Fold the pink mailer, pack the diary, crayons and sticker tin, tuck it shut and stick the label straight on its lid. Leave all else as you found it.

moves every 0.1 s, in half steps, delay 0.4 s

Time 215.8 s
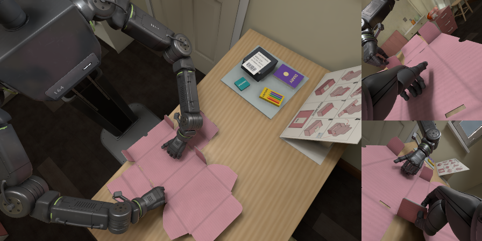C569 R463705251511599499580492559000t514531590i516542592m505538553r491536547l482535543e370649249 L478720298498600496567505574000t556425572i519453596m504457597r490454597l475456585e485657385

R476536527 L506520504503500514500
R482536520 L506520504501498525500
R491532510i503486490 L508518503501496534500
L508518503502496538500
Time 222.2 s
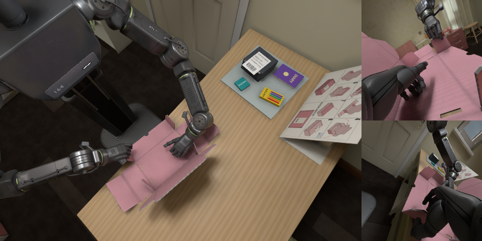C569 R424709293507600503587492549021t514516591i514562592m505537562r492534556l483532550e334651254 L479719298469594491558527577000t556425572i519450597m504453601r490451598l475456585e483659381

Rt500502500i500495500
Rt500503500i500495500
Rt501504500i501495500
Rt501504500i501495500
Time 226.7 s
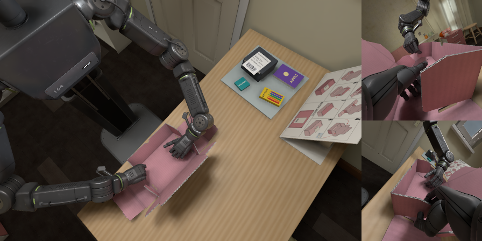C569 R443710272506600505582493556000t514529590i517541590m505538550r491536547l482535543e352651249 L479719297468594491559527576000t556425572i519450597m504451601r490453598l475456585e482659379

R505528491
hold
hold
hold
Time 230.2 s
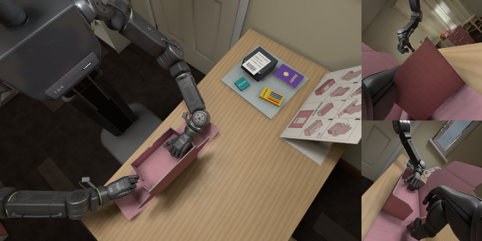C569 R439697261528595513585469544021t513516591i514562591m505537564r492534553l482532548e335644249 L479721295475590464565543563000t556425572i519450597m504453598r490452599l475456585e477664384

hold
R503502497
hold
hold
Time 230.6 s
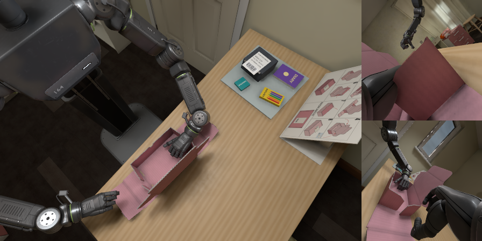C569 R424690247546587517582451531021t514516590i514562591m505537563r492534555l482532549e321639253 L479721295475590464565543563000t556425572i519450597m504453597r490452599l475456585e477664384

Rt500498503i500503504m500500503r500499501
Rt500492510i500511511m499501517r500496510l501499503
Rt501482513i501521512m498519535r499509534l501501522
Rt501477510i503522508m498546538r496533545l498521539
Rt500482504i504514502m499546525r498556535l493550534
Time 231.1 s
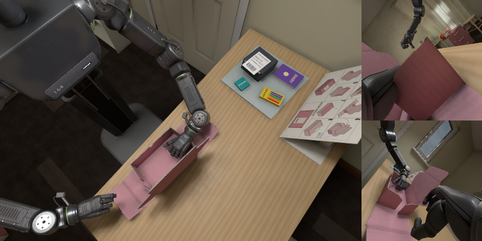C569 R423690246547586517581450530021t514516590i514562591m505537563r492534555l482532550e320638253 L479721295475590464565543563000t556425572i519450597m504453597r490452599l475456585e477664384

Rt498490500m500535509r499543516l493553516
Rt498496499i502501500m500517500r501524501l497533500
Rr501512498l500513495
R500504496500498500500t500502501i500494501m500497500r500502498l501492503
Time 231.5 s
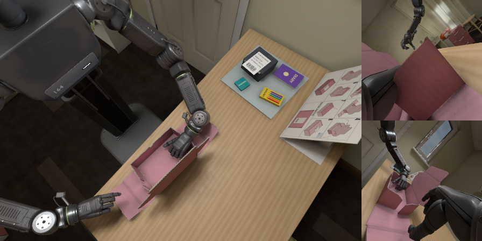C569 R423690246547586517581450530055t514500604i514583604m504552597r491540588l483533571e320638253 L479721295475590464565543563000t556425572i519450597m504453597r490452599l475456585e477664384

R486512475500488500500t500508501i500487501m500489500r500494499l500489504
R469520454502478499500t500512501i500487501m500488500r500489500l500488503
R459526441502472499500t500511501i500489500m500489500r500488500l500490500
R460532443502472499500i500489500m500488500r500488500
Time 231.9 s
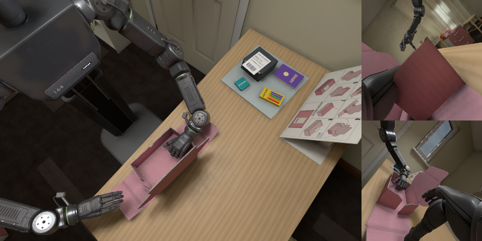C569 R423690246547586517581450530081t513490603i518589604m503589605r490585603l476584588e320638253 L479721295475590464565543563000t556425572i519450597m504453597r490452599l475456585e477664384

R471538458502478499500t500504499i500489500m500488500r500488500
R486548475500484500500t500503498i500494500m500489500r500493500l499501499
R506562498t500507499i500495500m500495500r500495500l499500500
R521572515t500510500m500497500r500497500
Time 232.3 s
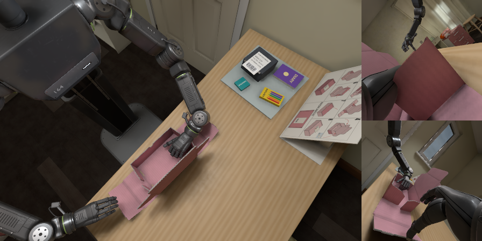C569 R418692240546586523577449538063t513500605i518575606m503577605r490577602l478568594e322641253 L479721295475590464565543563000t556425572i519450597m504453597r490452599l475456585e477664384

R535570529t500502500i500497500e535538512
R542560535t500509499i500494499m500496499e532532511
R541546533t500503500i500499500m500499500
R535534529t500506500i500498500m500499500
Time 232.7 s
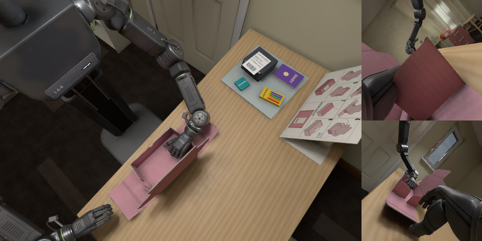C569 R414698235544585528572448546047t513505605i518565606m503564605r490566602l477565592e329647254 L479721295475590464565543563000t556425572i519450597m504453597r490452599l475456585e477664384

R523520519t500501500i500503500m500502500
Rm500501500
hold
R504502499t500503500i500497500m500497500r500497500l500498500
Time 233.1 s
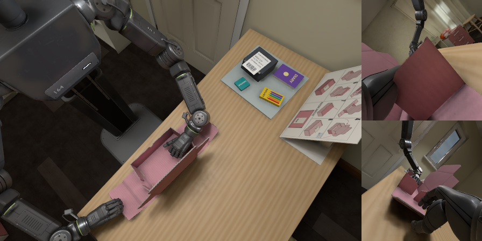C569 R419710240544585528572448546035t513513604i518560605m503561605r490564602l476565592e335653256 L479721295475590464565543563000t556425572i519450597m504453597r490452599l475456585e477664384

Rt500505500i500496500m500495500r500495500l500495500
Ri500496500r500495500
Rt500504500i500496500m500495500r500495500l501495500
Rt500504500i500496500m500495500r500495500l501495500
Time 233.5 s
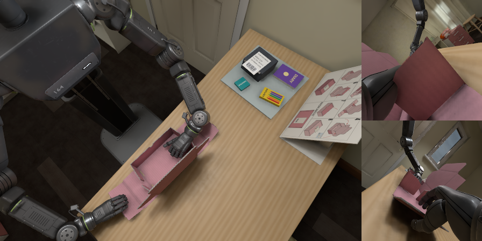C569 R423713244544585528572448546034t513516604i518562605m503562605r490563602l476565592e336655257 L479721295475590464565543563000t556425572i519450597m504453597r490452599l475456585e477664384

Ri500496500m500495500r500495500l500495500
Rt500504500i500496500m500495500r500495500l500495500
Rt500504500i500496500m500495500r500495500l500495500
Ri500496500m500495500r500495500l500494500
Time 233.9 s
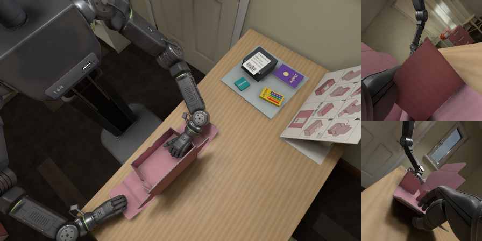C569 R423713244544586528572448546024t513521604i518558605m503557605r490558602l477560592e337655257 L479721295475590464565543563000t556425572i519450597m504453597r490452599l475456585e477664384

Rt500504500i500495500m500495500r500495500l500494500
Rt500504500i500495500m500495500r500495500l500494500
Rt500504500i500495500m500495500r500495500l500494500
Rt500499500i500495500m500500499r500495500
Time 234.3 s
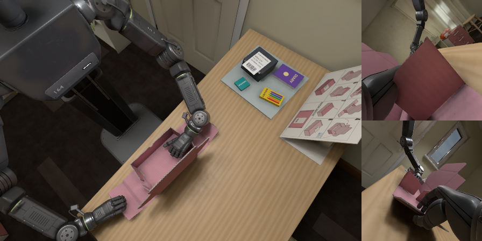C569 R423713244544586528572448546013t513525604i518552605m503550605r490551602l477553592e337655257 L479721295475590464565543563000t556425572i519450597m504453597r490452599l475456585e477664384

Ri500495500m500500499r500500499
Rt500506499i500498500m500497499r500498499l501497500
Rt501515496i500496498m500495499r500497499
Rt502523491i499492495m501493497r500498499
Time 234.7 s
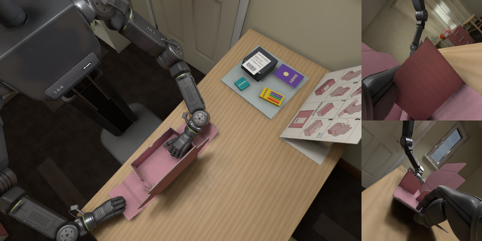C569 R423713244544585528572448546007t513527605i518547605m503547606r490546603l476545592e337655257 L479721295475590464565543563000t556425572i519450597m504453597r490452599l475456585e477664384

Rt503523491i499490495m501491496r501496498l500498499
Rt502520492i499490495m501490495r501494498
Rt502518493r501495498l500497499
hold
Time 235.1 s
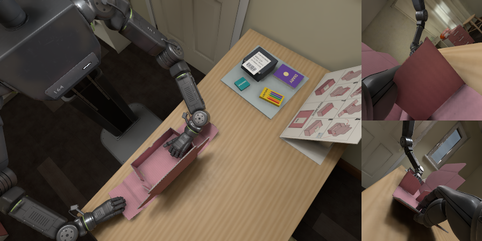C569 R423713244544585528572448546003t513530604i518544605m503547606r489546603l477543592e337655257 L479721295475590464565543563000t556425572i519450597m504453597r490452599l475456585e477664384

Rl501497499
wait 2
R504490500
R508476503
R511464506
R514458508501500504500t502519492i500493497
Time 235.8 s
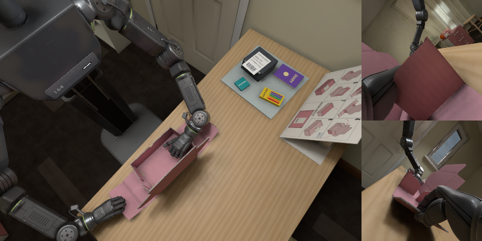C569 R423713244545585528571447547001t513531604i517544604m504546606r490546602l477543592e337655257 L479721295475590464565543563000t556425572i519450597m504453598r490452599l475456585e477664384

R520456512496500512500
R526454518489498521500i500495498m500494497r500497499
R530454521485496527500t503520491i499496498
R530454522481496529500t503521491i499498499r500498499
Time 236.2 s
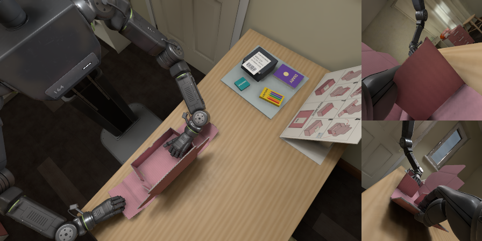C569 R423710244544585528571448547000t513531604i517542604m504545605r490545602l477543592e335654256 L479721295475590464565543563000t556425572i519450597m504453598r490452599l475456585e477664384

R532456526480494531500m500496498
R536458531477494535500t504522491
R538462532475494536500
R541464533475496536500
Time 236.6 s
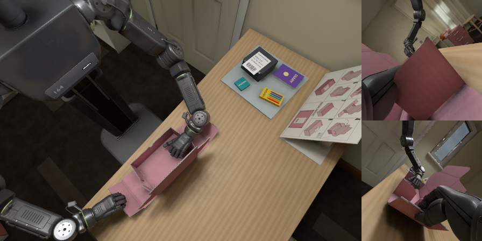C569 R427702247534591523575459551000t512530604i518540603m503542604r490544602l477543592e333648252 L479721295475590465565543563000t556425572i519450597m504453597r490452599l475456585e478664384

R540470530482498526500e552488479
R537476528489500515500e546494486
R534480527495500509500r500499500l499496499
R535482529498500505500
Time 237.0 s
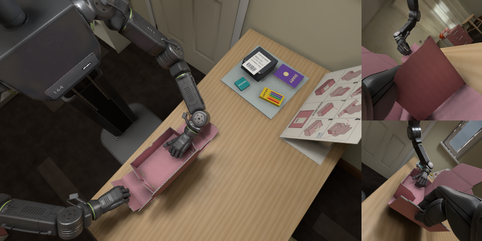C569 R432695252514598510579483559000t512530604i517541603m503542604r490544602l477543592e339641246 L479721295476591465565542563000t556425572i519450597m504453598r490452599l475456585e478664384

R534488527
R534492527
R532494526i500498499l499496498
R534496525i500499500
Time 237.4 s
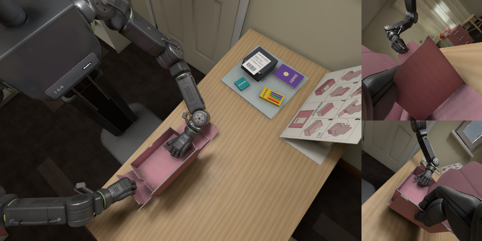C569 R437690258502600500579498562000t512530604i517541603m503542604r490544602l477543592e347640243 L479721295476590465565542563000t556425572i519450598m504453598r490452599l475456585e478664384

R535498529
R535502529
R528504521t505522490m501497498
hold
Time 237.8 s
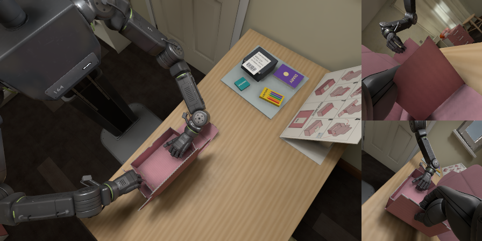C569 R442688262501600500578500562000t512530604i517541603m503542604r490544602l477544593e353641243 L479721295476590465565542563000t556425572i519450598m504453598r490452599l475456585e478664384

Rl500493498
R503506497t504518494m500498499l501497499
Rt501506499i500499500m500499500l500498500
Rt500499500i500501500m500501500r500501500l499500500
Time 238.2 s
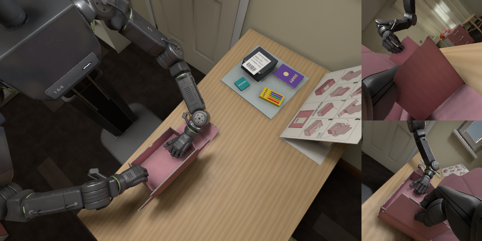C569 R448687268500600500578500562000t512529604i517541604m503542604r490544602l477545593e358643244 L479721295476590465565542563000t556425572i519450598m504453598r490452599l475456585e478664384

Rt500499500i500501500m500501500r500501500l500500499
Rt500499500i500503500m500502500r500503500l500501500
Rt500499499i500504500m500503500r500503500l501499499
Rt500497499i500508500m500508500r500508500l499505499
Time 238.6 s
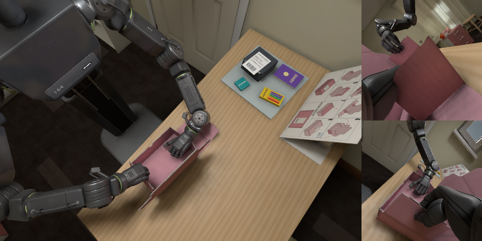C569 R448687268500600500578500562000t513529604i517541604m504542604r490544602l478546593e359644244 L479721295476590465565542563000t556425572i519450598m504453598r490452599l475456585e478664384

Rt501491499i500514501m500514501r500513500l498517498
Rt501487500i500516502m500513501l498521498
Rt501488499i500513501m500512501r500510500l500513499
Rt501492499r500506500l500504500
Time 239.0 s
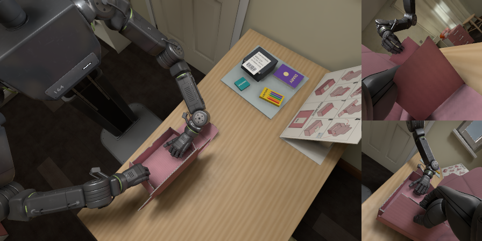C569 R448688268501600500579499561006t512525605i517543604m504544604r490546602l478549593e359644244 L479721295476590465565542563000t556425572i519450598m504452598r490452599l475456585e478664384

Rl500499500
Rt501499500l500498500
Rt501501500m500501500
Rt500503501
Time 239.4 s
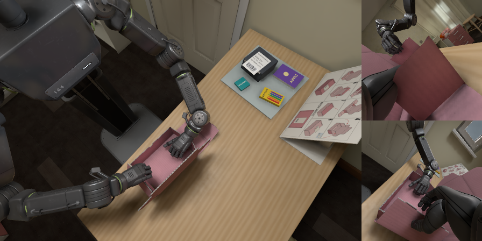C569 R448688268501600500579499561034t512513604i517560605m504558605r490559602l477566591e358644244 L479721295476590465565542563000t556425572i519450598m504452598r490452599l475456585e478664384

R504500499t500504501
R504496499t500505501
R500468496507506491500t500505500
R494442491512512480500t500505500
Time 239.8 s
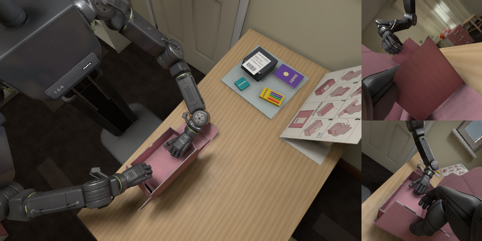C569 R448688268501600500579499561041t513509603i517562605m504562605r490563602l477565591e358644244 L479721295475590465565542563000t556425572i519450598m504452598r490452599l475456585e478664384

R482440481516514474500
R467454472515514473500t500502500
R448476454517516472500
R432490441518518469500
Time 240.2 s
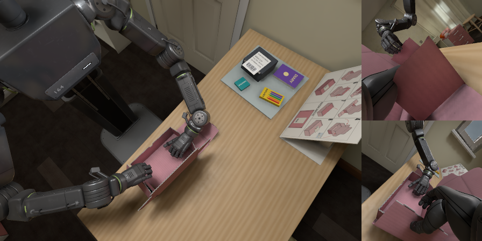C569 R448686268502600501580498561037t513512604i517562605m504563605r490563602l477565591e358643244 L479721295475590465565542563000t556425572i519450598m504452598r490452599l475456585e478664384

R421500430522518468500
R418504427521518466500
R417506425519520467500
R423506429518520469500
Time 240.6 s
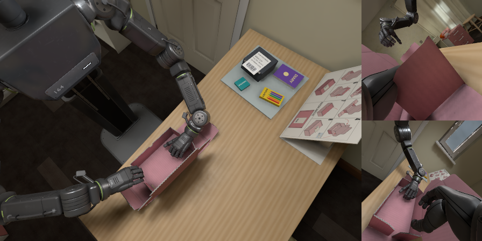C569 R443676264519598509583479552034t513516604i517562605m504563605r490563602l477565591e344640243 L479721295475590464565543563000t556425572i519450598m504452598r490452599l475456585e478664384

R447506448512514480500
hold
R496504489501502497500
R503502497
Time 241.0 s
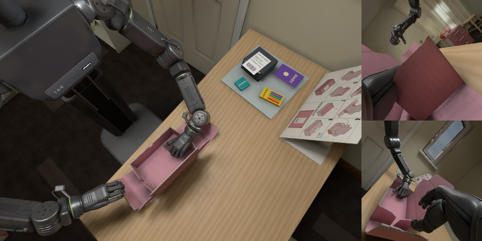C569 R429676253540590518581456539034t513516604i517562605m504563605r490563602l477565591e324634248 L479721295475590464565543563000t556425572i519450598m504452598r490452599l475456585e478664384

hold
R504508499501500497500
R503536492506504487500e505538517
R506572487509506475500e511584545
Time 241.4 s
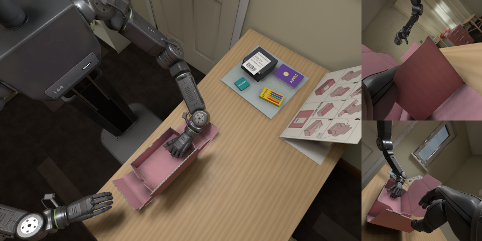C569 R423676246549585520579447532034t513516604i517562605m504563605r490563602l477565591e317632252 L479721295475590464565543563000t556425572i519450598m504452598r490452599l475456585e478664384

R504600483514510469500e526622571
R502614484512510470500
R500620489509508479500
R503618497504504488500
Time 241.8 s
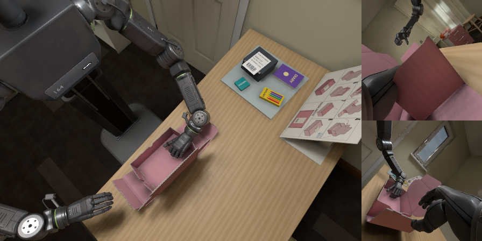C569 R423678246552583520577444531034t513516604i517562605m504563605r490563602l477565591e317634253 L479721295475590464565543563000t556425572i519450598m504452598r490452599l475456585e478664384

R511600506
R518574514t500497500i500504500m500503500r500504500l500504500
R529548525501500497500t500494500i500506500m500506500r500506500
R537526533503496492500
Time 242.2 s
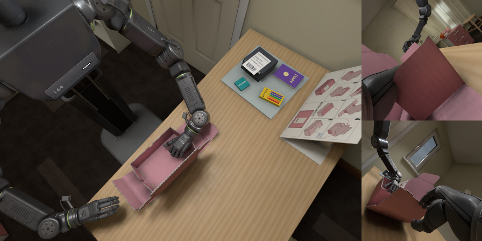C569 R423696243567570523567429522034t513516604i517562605m504563605r490563602l477565591e324655265 L479721295475590465565543563000t556425572i519450598m504452598r490452599l475456585e477664384

R540500536506490487500l500503500e530518505
R542478535506484487500
R544466536505480490500
R548464539501478497500
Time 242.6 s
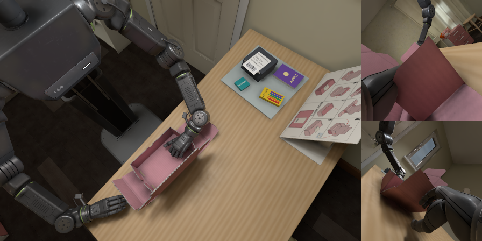C569 R425710246570568523565427521039t513514604i517565605m503565605r490566602l477568591e332664270 L479721295475590465565542563000t556425572i519450598m504452598r490452599l475456585e478664384

R551466542497476503500i501501501
R552472544495474510500i501502501
R550480540492472514500
R547486537491472514500
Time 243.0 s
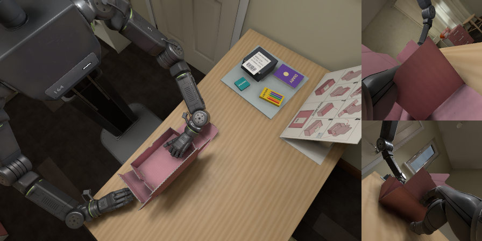C569 R432708253572562531557421524046t513510604i517568605m503569605r490569602l477570591e337666271 L479721295475590465565543563000t556425572i519450598m504452598r490452599l475456585e478664384

R544494534489472515500e544484465
R538498530489472515500
R527502519492480512500
hold
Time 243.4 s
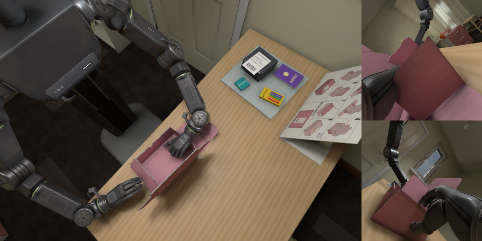C569 R441702261564566540555424535046t513510604i518568606m503569605r490569602l477570591e343665267 L479721295475590465565542563000t556425572i519450598m504452598r490452599l475456585e478664384

Ri500500499
hold
hold
hold
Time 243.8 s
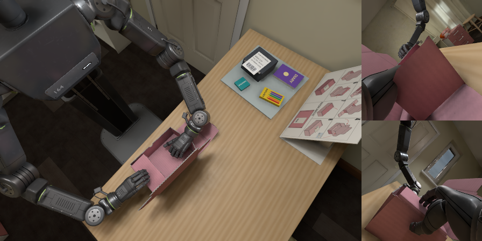C569 R447701267551573545555432549047t513510604i518569606m503569605r490569602l477570591e350663261 L479721295475590465565542563000t556425572i519450598m504452598r490452599l475456585e478664384

R506506500491500510500t500503500i500497500r500497500l500496500
R508510499482500520500t500505500i500495500r500495500l500494500
R508514499476500527500t500501500l500494500
R508516499476500527500t500506500i499497500m500498500r500496500l500497500
R508518499476500527500t500506499i499496500m500497499r500498500
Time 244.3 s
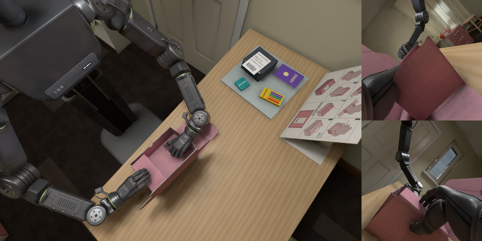C569 R447701267550574545555432550047t513510604i518569605m503569605r490569602l477570591e351662261 L479721295475590465565542563000t556425572i519450598m504452598r490452599l475456585e478664384

R506518498476500527500t500507499i499496500m500497500r500499500l500499500
R504518499476500527500t500506499i500495500m500497500r500499500l500498500
R503520497476500527500r500498500
R504520499478500526500t500504500i500495500m500497500r500499500l500497500e520476475
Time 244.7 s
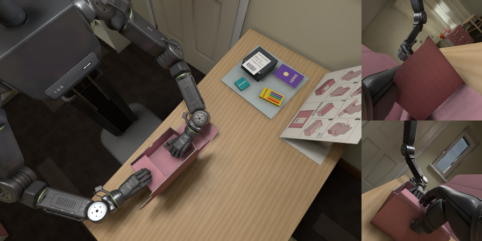C569 R447703267539585536562447557043t513512604i518566605m504569605r490564602l477564591e351659257 L479721295475590465565543563000t556425572i519450598m504452598r490452599l475456585e478664384

R504520499478500526500
R501522497479500523500t499503500i500495500m500498500r500499500l500497500
R500524496481500523500t499503500m500498500
R500526494480500521500t500504500m500498500l500498500
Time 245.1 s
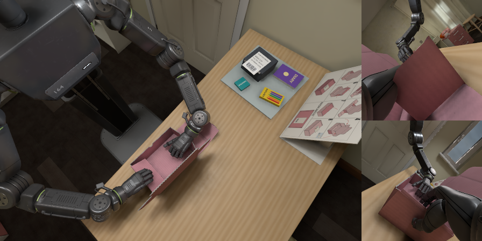C569 R447706267525594522569467564033t513519604i518563605m504565605r490563602l477563591e353655253 L479721295475590465565543563000t556425572i519450598m504452598r490452599l475456585e478664384

R500528494482500520500
R500528496487500516500m500498500
R501526497t500503499i500494499
R500518496504500499500t500504499m500497500
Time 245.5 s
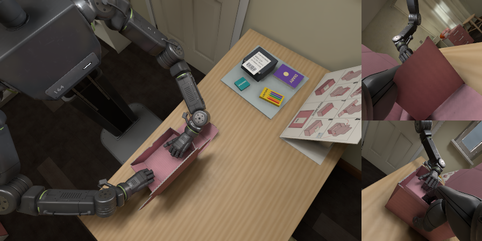C569 R447710266511599510573485567028t513522604i518562605m504563605r490562602l477560591e356652250 L479721295475590464565543563000t556425572i519450598m504452598r490452599l475456585e478664384

R497514493511500489500t500505499i499494499
R496510491517500483500t501508498i499492499m500495499r500498500l500498500
R496508491518500480500t501509498i499491499m500495499l500499500
Rt501509497i500490498m500494499
